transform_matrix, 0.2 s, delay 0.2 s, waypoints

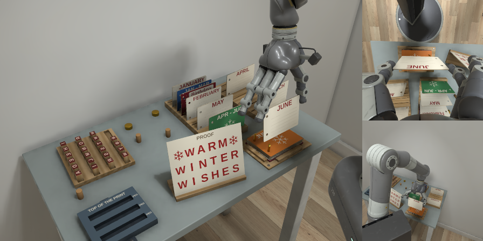R 222 -321 162, -7 22 -97, 81 59 7, 133, tips 0 -81 176, 30 112 166, 0 75 178, -30 112 167. Base. Camera 445 464 692, 5 -80 -60, -100 -4 -2
matrix: -0.586 0.807 -0.072 0.222 0.781 0.586 0.215 -0.321 0.216 0.070 -0.974 0.162; gripper: 0.133; thumb: 0.000 -0.081 0.176; index: 0.030 0.112 0.166; middle: 0.000 0.075 0.178; ring: -0.030 0.112 0.167
base: 0.000 0.000 0.000

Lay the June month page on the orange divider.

matrix: -0.584 0.808 -0.082 0.222 0.779 0.586 0.222 -0.331 0.228 0.065 -0.972 0.112; gripper: 0.118; thumb: 0.000 -0.078 0.177; index: 0.030 0.112 0.167; middle: 0.000 0.069 0.179
base: 0.000 0.000 -0.001
